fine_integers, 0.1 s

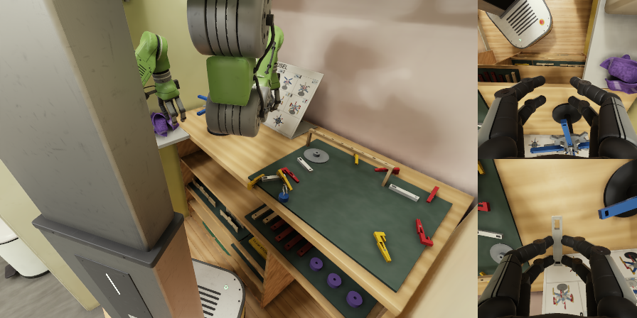R 547 -176 158, -1 -1 -100, 63 78 -1, 8, tips 18 -12 145, 18 13 145, -18 13 145, -18 -12 145. L 365 140 156, 10 -6 -99, 56 83 1, 38, tips 18 27 147, 18 -27 147, -18 -27 147, -18 27 147. Base. Camera -326 -342 558, 76 25 -60, 31 -95 0
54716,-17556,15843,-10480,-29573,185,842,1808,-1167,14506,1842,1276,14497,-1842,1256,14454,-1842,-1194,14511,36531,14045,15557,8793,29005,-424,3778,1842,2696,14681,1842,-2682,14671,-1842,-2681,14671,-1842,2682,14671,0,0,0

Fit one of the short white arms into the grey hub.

57995,-11783,17499,-13696,-28238,59,0,1809,1238,13203,1842,-2128,12495,-1842,-2048,12550,-1842,2104,12514,36532,14053,15549,8792,29003,-454,3777,1842,2715,14683,1842,-2678,14694,-1842,-2677,14694,-1842,2679,14693,-2,-6,1
